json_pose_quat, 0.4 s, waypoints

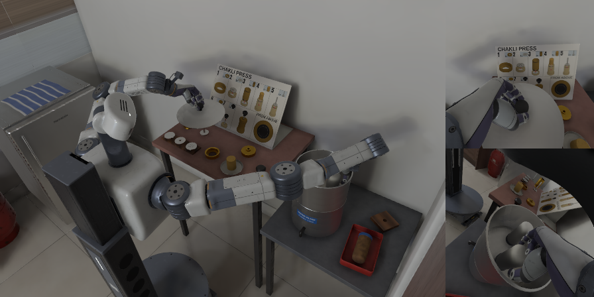R 540 -565 281, 0 0 -100, 9 100 0, 38, tips 15 10 125, 15 83 126, 6 44 75, -10 40 66, -21 39 59. L 517 48 433, 14 -53 -84, -97 -26 0, 25, tips 16 -26 124, 21 -67 125, 4 -65 126, -12 -57 121, -28 -62 110. Base. Camera -380 -789 1210, 59 48 -65, 57 -82 -8
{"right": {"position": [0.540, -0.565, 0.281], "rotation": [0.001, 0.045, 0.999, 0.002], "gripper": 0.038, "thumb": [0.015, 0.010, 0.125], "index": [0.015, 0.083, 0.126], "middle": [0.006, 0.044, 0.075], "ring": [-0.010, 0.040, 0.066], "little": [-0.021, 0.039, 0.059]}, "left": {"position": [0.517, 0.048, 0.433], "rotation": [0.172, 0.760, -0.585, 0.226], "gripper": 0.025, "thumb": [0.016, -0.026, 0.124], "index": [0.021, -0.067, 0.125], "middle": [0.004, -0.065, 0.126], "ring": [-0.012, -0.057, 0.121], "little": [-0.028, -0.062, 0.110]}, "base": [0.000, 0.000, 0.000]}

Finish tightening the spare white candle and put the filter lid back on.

{"right": {"rotation": [0.000, 0.054, 0.999, 0.001], "gripper": 0.030, "thumb": [0.015, 0.015, 0.125], "index": [0.015, 0.075, 0.126], "little": [-0.021, 0.039, 0.060]}, "left": {"gripper": 0.009, "thumb": [0.019, -0.051, 0.116], "index": [0.020, -0.050, 0.119], "middle": [0.005, -0.058, 0.123]}}
